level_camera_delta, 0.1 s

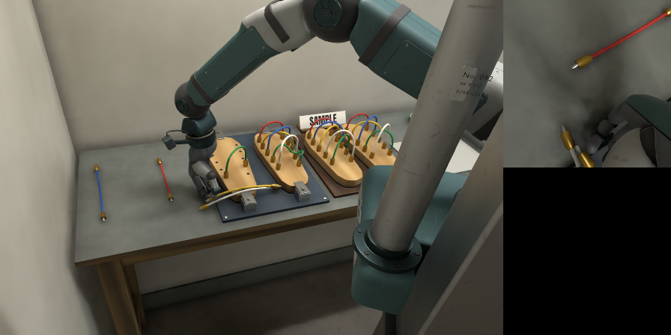R -51 596 640, 48 67 -57, -34 74 58, 10, tips 18 28 107, 18 63 108, 7 44 64. Base. Camera 612, 4 61 79, 100 -6 0

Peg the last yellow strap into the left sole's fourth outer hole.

R500500500500500500501t499500500i499503500m499500506 B500500500
